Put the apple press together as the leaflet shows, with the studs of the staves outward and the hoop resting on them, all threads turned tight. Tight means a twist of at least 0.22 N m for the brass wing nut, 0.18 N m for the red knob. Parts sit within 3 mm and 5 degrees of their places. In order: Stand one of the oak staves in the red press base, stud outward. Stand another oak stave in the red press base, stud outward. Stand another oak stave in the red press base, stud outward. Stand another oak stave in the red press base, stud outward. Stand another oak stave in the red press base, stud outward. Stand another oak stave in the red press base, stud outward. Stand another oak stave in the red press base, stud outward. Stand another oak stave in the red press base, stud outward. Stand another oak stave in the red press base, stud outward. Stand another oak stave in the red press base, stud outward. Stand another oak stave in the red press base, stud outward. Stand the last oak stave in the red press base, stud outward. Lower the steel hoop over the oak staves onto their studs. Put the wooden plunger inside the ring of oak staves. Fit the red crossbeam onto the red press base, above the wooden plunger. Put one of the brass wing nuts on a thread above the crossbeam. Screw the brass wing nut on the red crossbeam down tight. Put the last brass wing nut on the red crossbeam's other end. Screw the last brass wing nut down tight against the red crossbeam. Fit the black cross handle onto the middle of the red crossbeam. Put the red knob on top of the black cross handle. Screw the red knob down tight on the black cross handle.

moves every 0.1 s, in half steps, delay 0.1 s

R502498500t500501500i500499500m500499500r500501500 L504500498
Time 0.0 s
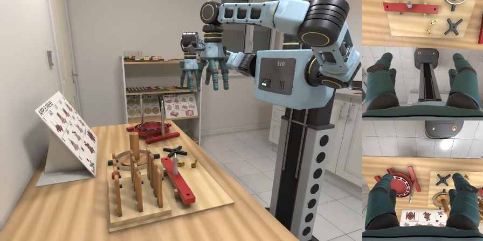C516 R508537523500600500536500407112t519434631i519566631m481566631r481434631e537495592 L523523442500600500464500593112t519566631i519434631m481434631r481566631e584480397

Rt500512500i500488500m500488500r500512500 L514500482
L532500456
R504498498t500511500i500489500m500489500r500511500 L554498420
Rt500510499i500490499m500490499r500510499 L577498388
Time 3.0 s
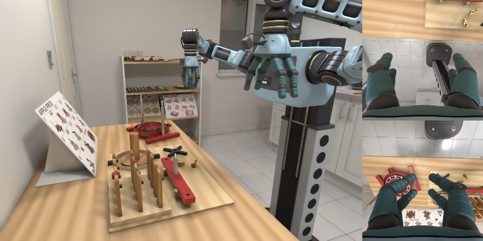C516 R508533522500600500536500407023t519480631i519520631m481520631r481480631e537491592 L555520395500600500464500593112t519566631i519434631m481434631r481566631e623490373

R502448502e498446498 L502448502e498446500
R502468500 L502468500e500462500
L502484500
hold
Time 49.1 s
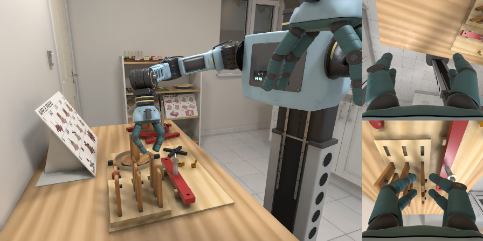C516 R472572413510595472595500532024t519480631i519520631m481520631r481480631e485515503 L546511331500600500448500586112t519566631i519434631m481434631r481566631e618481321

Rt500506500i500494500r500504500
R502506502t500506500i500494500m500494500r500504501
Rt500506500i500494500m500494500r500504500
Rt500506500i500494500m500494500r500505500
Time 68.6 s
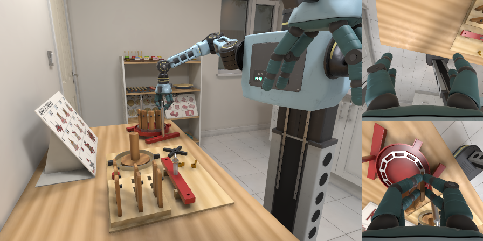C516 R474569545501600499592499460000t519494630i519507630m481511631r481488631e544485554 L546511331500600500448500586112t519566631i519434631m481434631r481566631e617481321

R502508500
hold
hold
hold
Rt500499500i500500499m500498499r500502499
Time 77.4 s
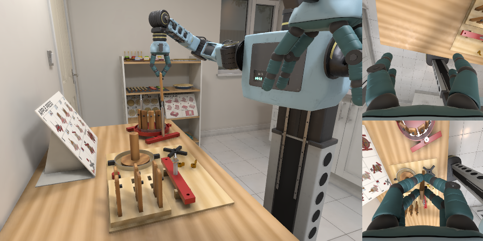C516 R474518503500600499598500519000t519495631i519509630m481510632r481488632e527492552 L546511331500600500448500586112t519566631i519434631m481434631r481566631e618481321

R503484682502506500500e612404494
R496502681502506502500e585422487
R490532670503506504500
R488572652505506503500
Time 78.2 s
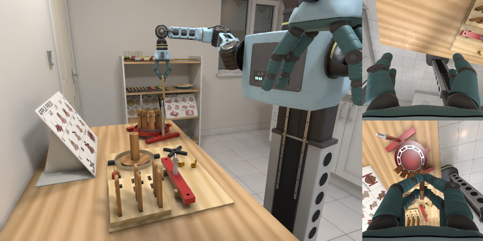C516 R472530551501600499599499512000t519495631i519509630m481510632r481488632e548478553 L546511331500600500448500586112t519566631i519434631m481434631r481566631e617481321

R503662508e483526507
R504638501e483528507
R504602501
R504560501
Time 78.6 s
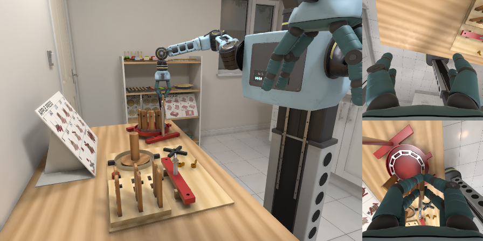C516 R472555554501600499599499512000t519495631i519509630m481510632r481488632e546482554 L546511331500600500448500586112t519566631i519434631m481434631r481566631e617481321

hold
hold
hold
hold
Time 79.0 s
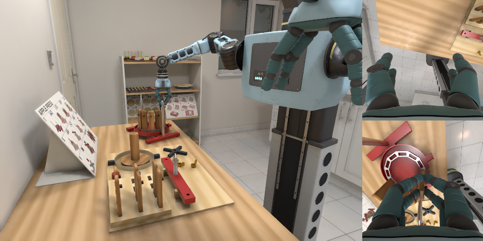C516 R472563554501600500599499512000t519495631i519509630m481510632r481488632e545484554 L546511331500600500448500586112t519566631i519434631m481434631r481566631e617481321

hold
R504500499500500502500
R506502499499500508500
R508506499498500511500
R506510499
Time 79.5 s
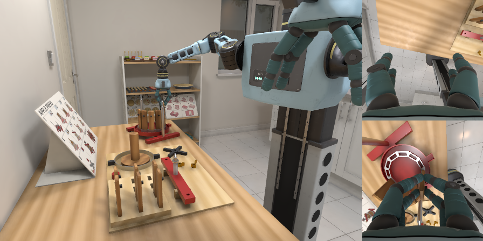C516 R472563554499600500599501512000t519495631i519509630m481510632r481488632e545484554 L546511331500600500448500586112t519566631i519434631m481434631r481566631e617481321

R504512499
R502512500
R502512500
R504512501
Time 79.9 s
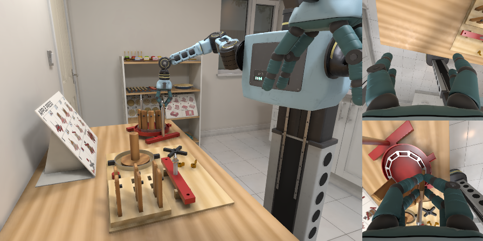C516 R473565554496600499599504512000t519495631i519509630m481510632r481488632e547484554 L546511331500600500448500586112t519566631i519434631m481434631r481566631e617481321

R504512501
R504512499
R502512500
R502514500
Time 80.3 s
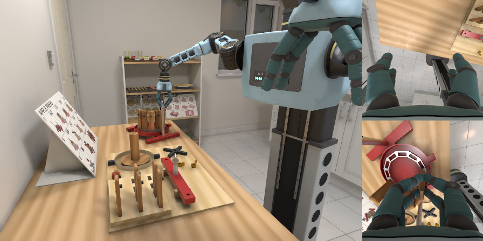C516 R473567554496600499599504512000t519495631i519509630m481510632r481488632e546484554 L546511331500600500448500586112t519566631i519434631m481434631r481566631e617481321

R502514500
R502514500
R502510500
hold
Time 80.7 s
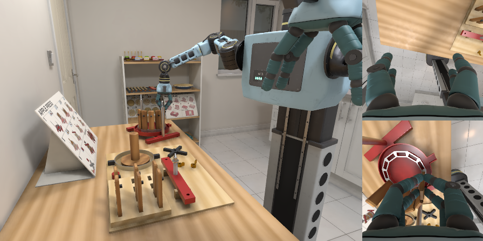C516 R473570554496600499599504512000t519495631i519509630m481510632r481488632e545484554 L546511331500600500448500586112t519566631i519434631m481434631r481566631e617481321

hold
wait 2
Rt500500499i500498499m500493497r500507497
Rt500494500i500503500m500500499r500502498
Rt500487501i500510501m500507500r500495499
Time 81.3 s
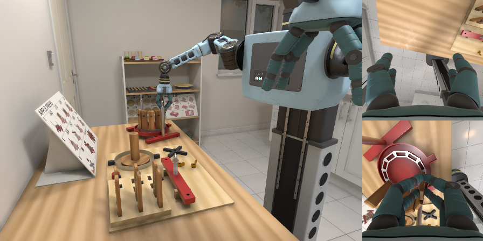C516 R473570554496600499599504512000t519495631i519509630m481509632r481488632e545485554 L546511331500600500448500586112t519566631i519434631m481434631r481566631e617481321

Rt500485501i500512501m500510500r500493500
Rm500510500r500492500
Rm500506500r500495500
Rr500498500
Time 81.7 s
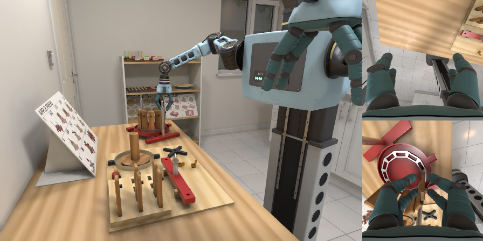C516 R473571554496600499599504512023t519480631i519519631m481519632r481481631e545485554 L546511331500600500448500586112t519566631i519434631m481434631r481566631e617481321

Rt500500499i500500499
Rt500501500i500499500
hold
hold
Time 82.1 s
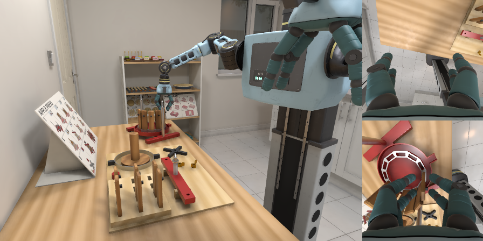C516 R473571554496600499599504512024t519480631i519520631m481520632r481480631e545485554 L546511331500600500448500586112t519566631i519434631m481434631r481566631e617481321

hold
R504482499
R504452499
R503420483
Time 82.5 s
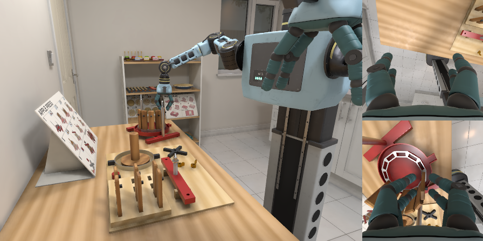C516 R473570554496600499599504512024t519480631i519520631m481520632r481480631e545484554 L546511331500600500448500586112t519566631i519434631m481434631r481566631e617481321

R504396447500498500500e524480496
R505392406e517482495
R506406370500496498500e501486496
R506428347500494498500e483492497
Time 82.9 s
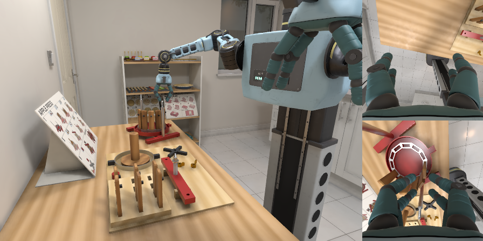C516 R473554546495600499599505513023t519480631i519520631m481520632r481480631e549481554 L546511331500600500448500586112t519566631i519434631m481434631r481566631e617481321

R506448333500492498500e463500498
R507464327500492498500e441510497
R508474323500492498500
R508482321
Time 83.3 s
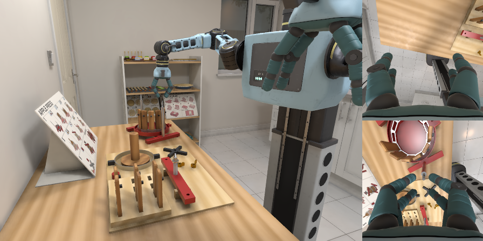C516 R473546520496600500599504516023t519480631i519520631m481520632r481480631e545480553 L546511331500600500448500586112t519566631i519434631m481434631r481566631e617481321

R508488321498492498500
R508494319498492498500
R508500319497492496500
R508504319498492498500
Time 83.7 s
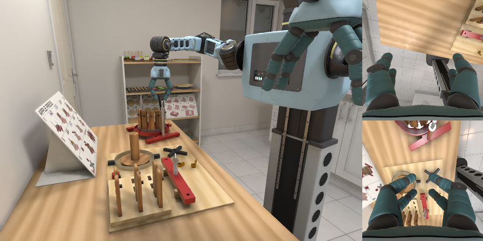C516 R474544492497600501598503521023t519480631i519520631m481520632r481480631e528486551 L546511331500600500448500586112t519566631i519434631m481434631r481566631e617481321

R508508319498492498500
R508510321498492498500e358622371
R508512321498494498500e375602348
R510516320498494500500e396566342
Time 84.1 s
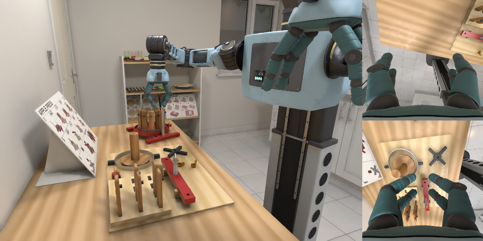C516 R474546464499600500597501525023t519480631i519520631m481520632r481480631e503505537 L546511331500600500448500586112t519566631i519434631m481434631r481566631e618481321

R510520320498492500500e414532340
R510524320498492500500e430504341
R508530323500492502500e448498338
R507538327500492502500e465498342
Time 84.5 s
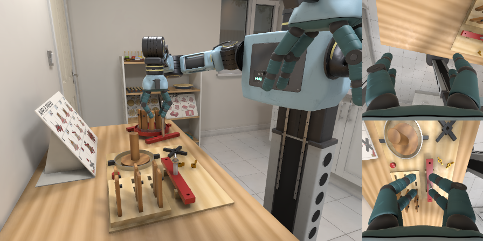C516 R475549435501600500596499528023t519480631i519520631m481520632r481480631e488513512 L546511331500600500448500586112t519566631i519434631m481434631r481566631e618481321

R506548331498494502500e483508341
R506562345498494502500
R504578370
R503576406496496503500
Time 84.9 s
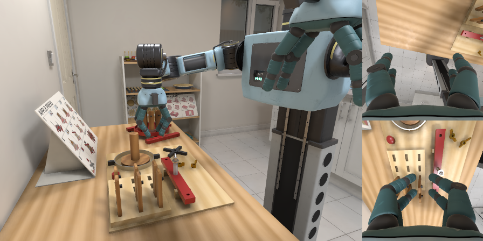C516 R476557409501600502595499531023t519480631i519520631m481520632r481480631e483514486 L546511331500600500448500586112t519566631i519434631m481434631r481566631e618481321

R502556447
hold
hold
hold
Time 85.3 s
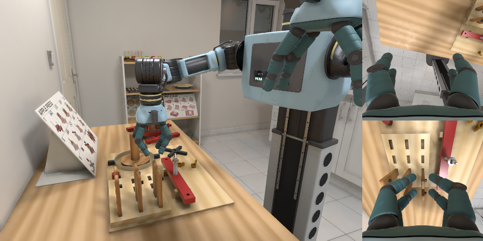C516 R476565400500600501595500533023t519480631i519520631m481520632r481480631e485517475 L546511331500600500448500586112t519566631i519434631m481434631r481566631e618481321

hold
hold
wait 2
R501498506
hold
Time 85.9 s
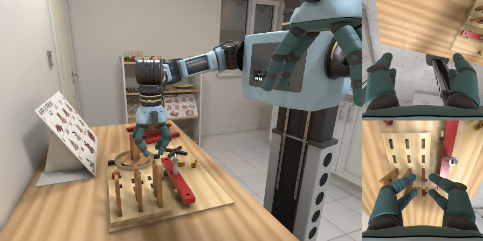C516 R476566400500600500595500533023t519480631i519520631m481520632r481480631e485517476 L546511331500600500448500586112t519566631i519434631m481434631r481566631e618481321

hold
hold
hold
R500524502
R501548504
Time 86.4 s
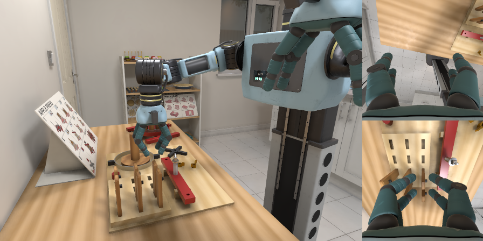C516 R476566400500600500595500533023t519480631i519520631m481520632r481480631e485517476 L546511331500600500448500586112t519566631i519434631m481434631r481566631e618481321

R503560504500500498500
R503554504t500506500i500495500m500494500r500505500
R502534502
R502518502t500506500i500495500m500494500r500505500
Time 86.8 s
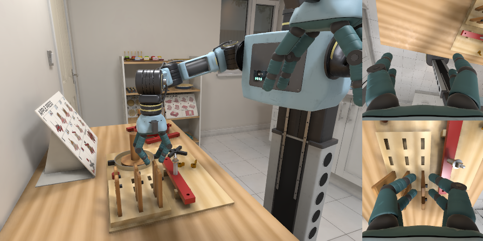C516 R476573400500600500595500533022t519481631i519519631m481520632r481481631e486520476 L546511331500600500448500586112t519566631i519434631m481434631r481566631e618481321

Rt500506500i500495500m500494500r500506500
Rt500506500i500495500m500494500r500505500
Rt500506500i500495500m500494500r500505500
Rt500506500i500495500m500494500r500506500
